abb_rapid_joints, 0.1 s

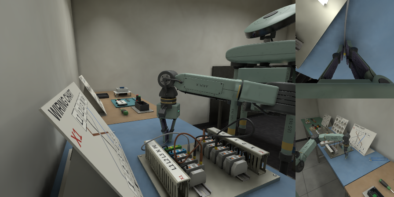R joints -26 102 81 95 77 98 -92, 704 -204 20, 0 0 -100, 35 -94 0, 6. Torso joints 557. Base. Camera 1168 170 307, -67 -72 -19, -73 69 -2
MoveAbsJ [-25.9,102.4,80.8,95.2,76.8,98.0,-91.8], vmax, fine, tool0;
g_MoveTo 6.2;
Set_torso [557.4];
Set_base [0.0,0.0,0.0];

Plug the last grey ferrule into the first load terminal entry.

MoveAbsJ [-25.9,103.0,79.9,94.7,76.3,98.3,-91.0], vmax, fine, tool0;
g_MoveTo 0.4;
